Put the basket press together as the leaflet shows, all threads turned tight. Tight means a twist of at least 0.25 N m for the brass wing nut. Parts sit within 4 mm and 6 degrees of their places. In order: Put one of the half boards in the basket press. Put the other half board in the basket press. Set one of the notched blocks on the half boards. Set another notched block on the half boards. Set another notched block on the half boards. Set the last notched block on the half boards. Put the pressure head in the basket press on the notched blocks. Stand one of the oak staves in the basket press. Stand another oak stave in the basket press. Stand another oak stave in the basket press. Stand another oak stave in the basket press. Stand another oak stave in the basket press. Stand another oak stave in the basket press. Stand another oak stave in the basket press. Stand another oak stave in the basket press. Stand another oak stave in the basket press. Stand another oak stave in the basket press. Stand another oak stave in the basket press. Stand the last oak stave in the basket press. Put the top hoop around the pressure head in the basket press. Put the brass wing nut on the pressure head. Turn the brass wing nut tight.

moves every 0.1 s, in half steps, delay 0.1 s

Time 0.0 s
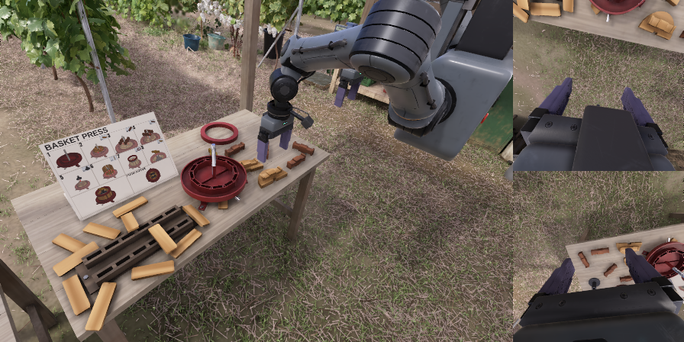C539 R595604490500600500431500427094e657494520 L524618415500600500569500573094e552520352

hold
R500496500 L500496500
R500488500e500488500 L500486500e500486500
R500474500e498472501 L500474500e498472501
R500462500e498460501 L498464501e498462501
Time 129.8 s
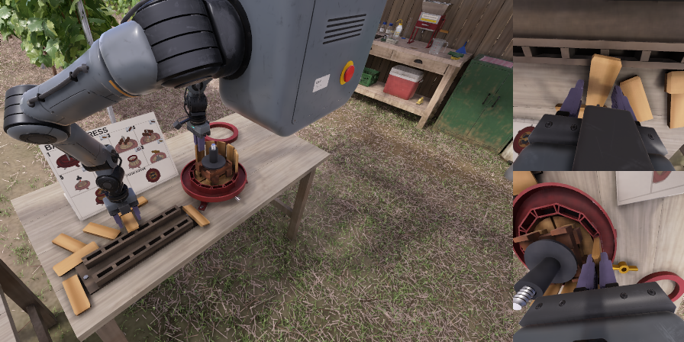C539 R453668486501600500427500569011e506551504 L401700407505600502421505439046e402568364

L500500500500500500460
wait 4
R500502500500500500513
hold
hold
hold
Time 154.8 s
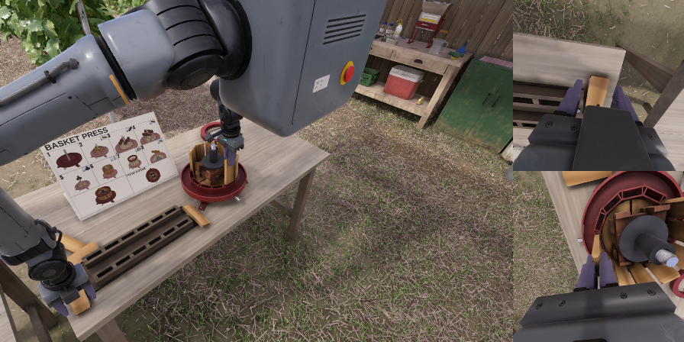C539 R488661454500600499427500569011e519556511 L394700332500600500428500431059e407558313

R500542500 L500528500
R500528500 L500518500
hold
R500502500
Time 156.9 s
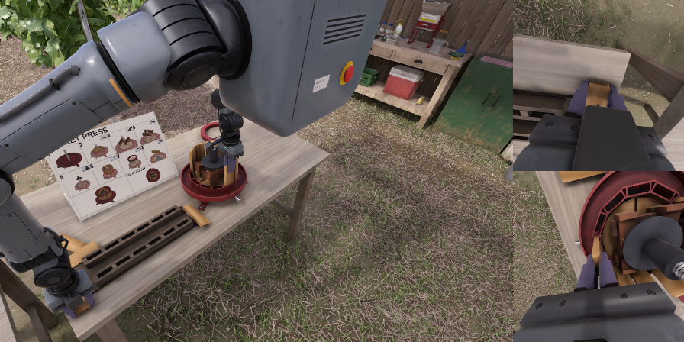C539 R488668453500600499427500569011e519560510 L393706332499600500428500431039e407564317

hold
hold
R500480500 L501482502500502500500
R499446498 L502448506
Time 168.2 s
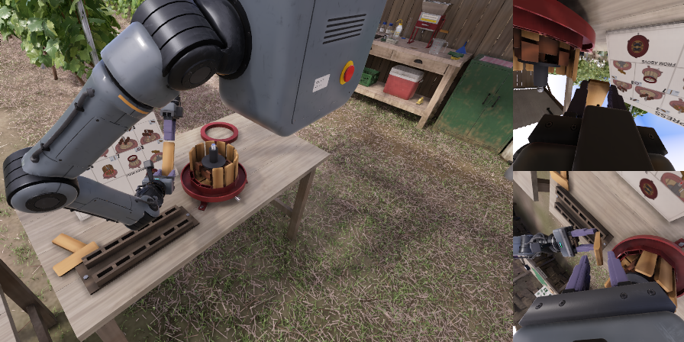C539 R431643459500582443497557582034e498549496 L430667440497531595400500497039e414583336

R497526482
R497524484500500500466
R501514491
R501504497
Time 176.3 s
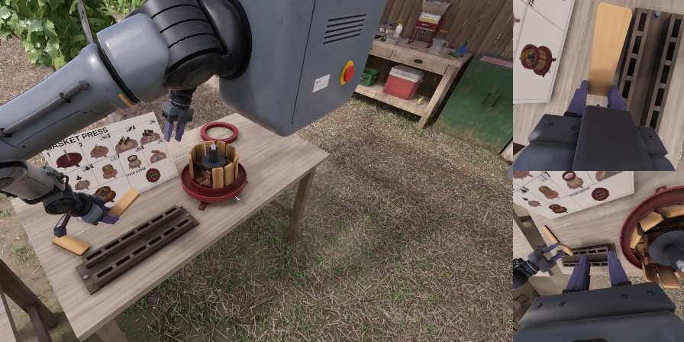C539 R435637453474594477570534563034e512553508 L394683401525584548576514436039e404565325

L573470597522512465500
L573470597522512465500
L573470595524512464500
L572468598525510466500
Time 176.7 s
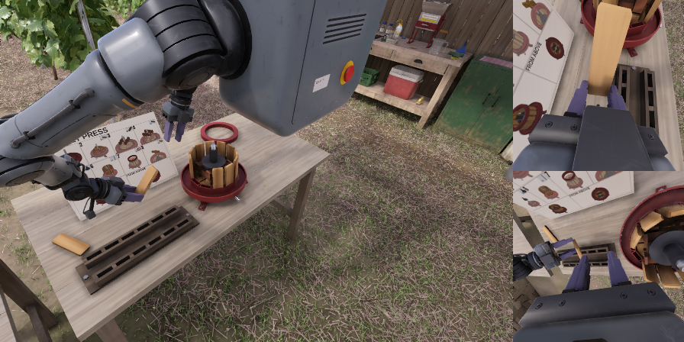C539 R435637453474594477570534563034e512553508 L410676423551564557572505431039e405572338

L573468595525510466500
L572470593525510466500
L554476573519506473500
L525488533
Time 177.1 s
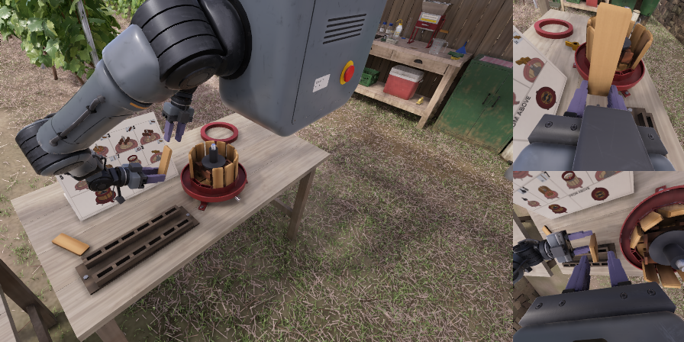C539 R435637453474594478570534563034e512553508 L425669444569537563567501426039e409580356

L503498503
L498500494500500500500
L500500500
hold
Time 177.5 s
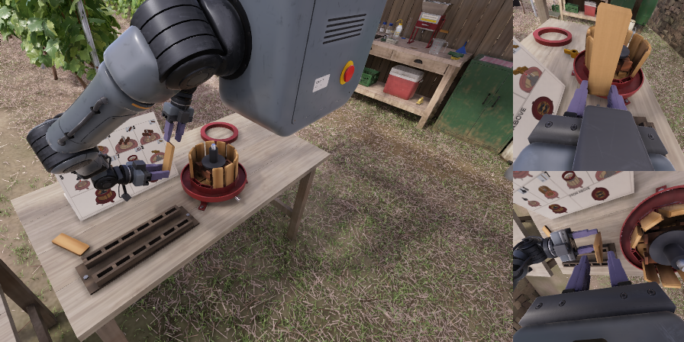C539 R435637453474594477570534563034e512553508 L427669446570534563567500426039e411582360

hold
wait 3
L499500498
hold
hold
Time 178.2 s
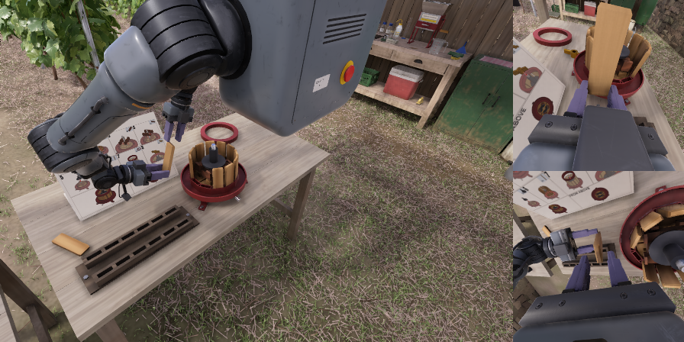C539 R435637453474594477570534563034e512553508 L427669446570534563567500426039e411582360

hold
R496514495501498497500
R492530490500498496500
R491534489500500496500
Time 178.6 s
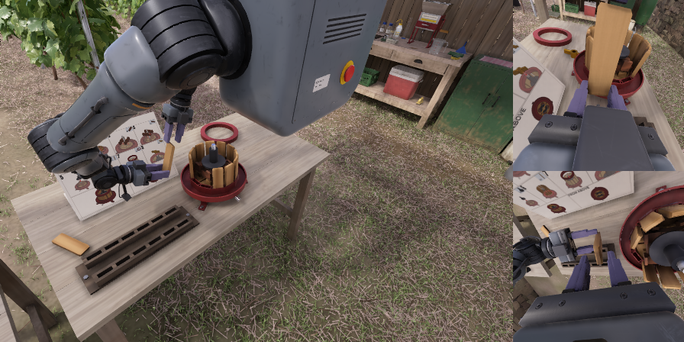C539 R434640452476594478570533564034e511553507 L427669446570534563567500426039e411582360

R494530492
R493528494
R493526494500500500466
R497516497
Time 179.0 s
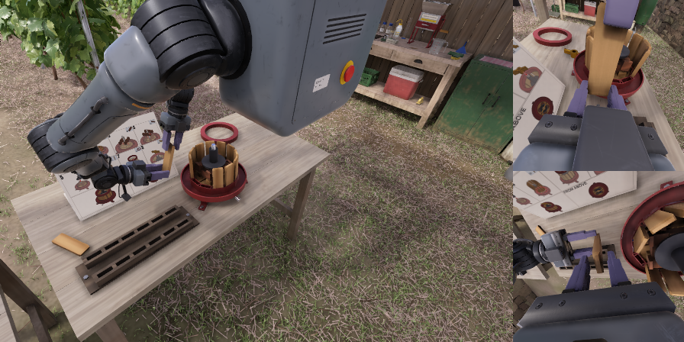C539 R433646451477595478570532563034e508556503 L427669446570534563567500426039e411582360

hold
hold
hold
hold
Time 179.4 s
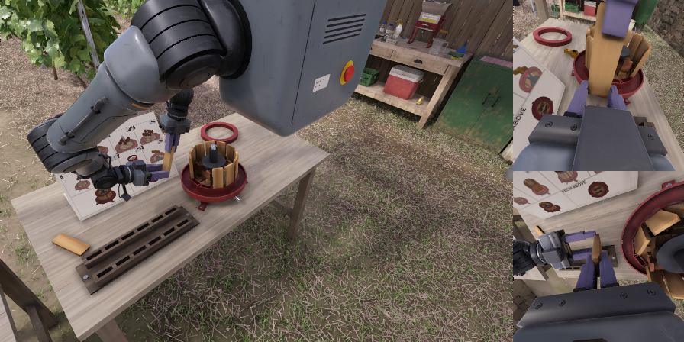C539 R432648450477595478570532564012e508557502 L427669446570534563567500426039e411582360

L500500500500500500523
hold
hold
hold
hold
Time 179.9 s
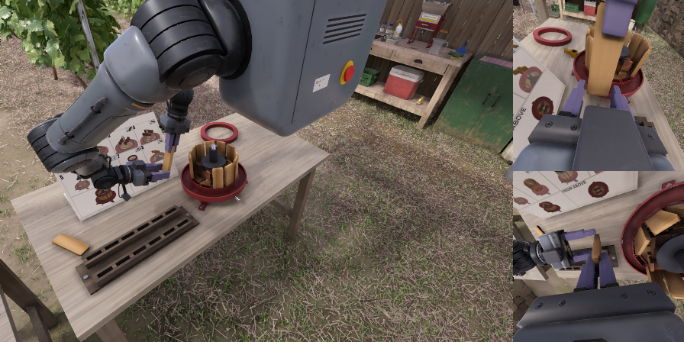C539 R432648450477595478570532564011e508557502 L427669446570534563567500426056e411582360

hold
L493498494501500502500
L462492466499502509500
R506500498502496499500 L425488434498506520500
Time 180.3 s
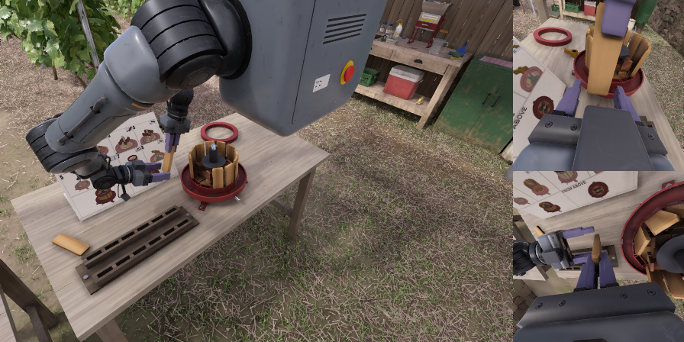C539 R433648451477595478570532564011e508557502 L426668445570535563567501425062e411582359

R536502487512480497500 L405504414498514542497
R575506477523462493500 L406528411498524562500
R599514463527448487500e476480489 L410540410495530570500
R604520452529440481500e457482470 L406540410491534571500
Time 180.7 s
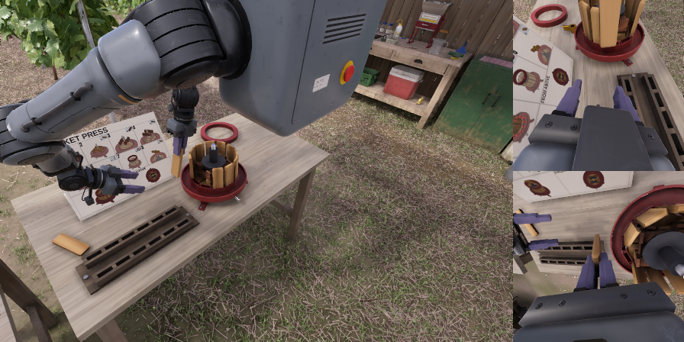C539 R444649447485598485557521579011e507556503 L406671426560560553552521417059e403571351

R591524459525444483500 L402536407487538568500e471444488
R576526479520454485500 L402536407485542563500
R550530516511474489500 L403536408482544560500
R525532539 L402534407476546558500
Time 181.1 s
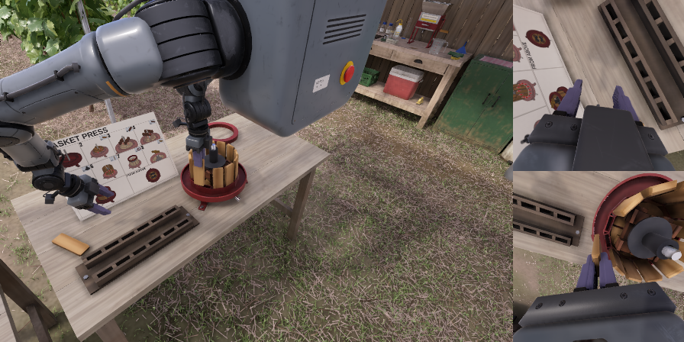C539 R462654441499600499524501597011e500554497 L385679405535589531511529405059e397559348

R511522532 L402532407472550553500
R503506512500500500500 L407532413472548547500
L432542437477534533500
L464552465486520519500e520546526
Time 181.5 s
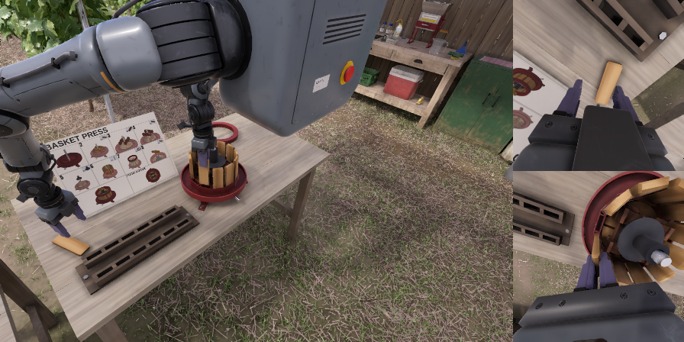C539 R464658446500600500523500597011e503555499 L364686384505600505470506405059e396556351

L489538489
L501514497497502503500
L499500503499500503500
hold
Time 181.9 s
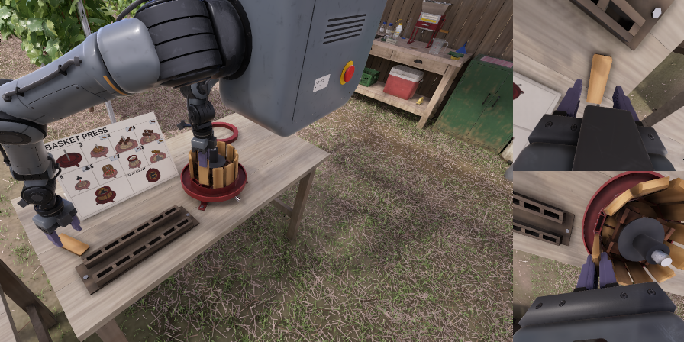C539 R464658446500600500523500597011e503555499 L362693382500600500463499407059e398562355

hold
hold
R504504498 L500524500
R507510497 L499548498501500497500
R509514496 L504550498
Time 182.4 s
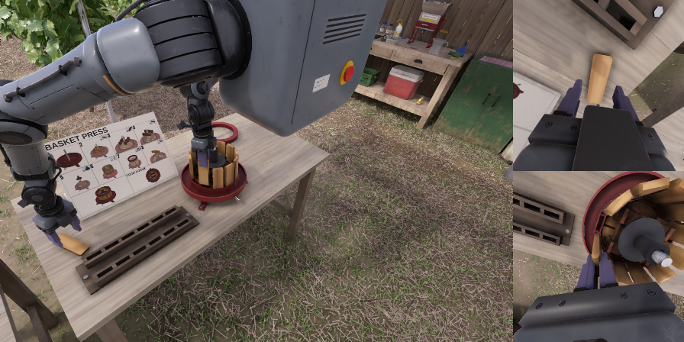C539 R464658446500600500523500597011e503555499 L361694382500600500464500407059e399564356

R506518498 L502540499
R499522498 L498532501
R500528500 L500530500501500502460
R500534500 L500520500501500502460
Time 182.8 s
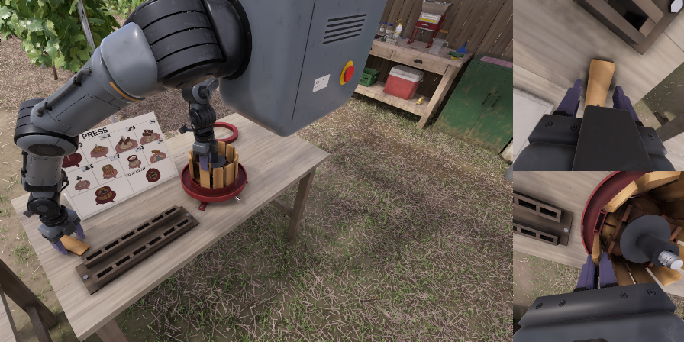C539 R466662446500600500523500597011e503558498 L361704381501600500464500407059e406575363

R500534500 L501508497500500500460
R500520500 L498500501
R500506500 L498500501500500500500
L501500502500500500460
